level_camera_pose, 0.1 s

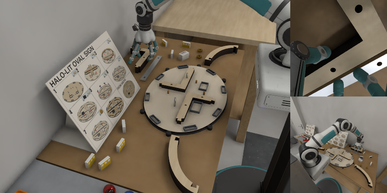R -4 745 1338, 0 100 0, 93 0 -36, 49, tips 0 -32 147, 113 -36 129, 19 26 147, -19 26 146, -113 -36 129. Base. Camera 786, 0 60 80, 100 1 0
R499686584500600500593500464049t500500500i500500500m500500500r500500500l500500500 B500500500

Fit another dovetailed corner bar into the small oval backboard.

R499687585500600500593500464050m501501500
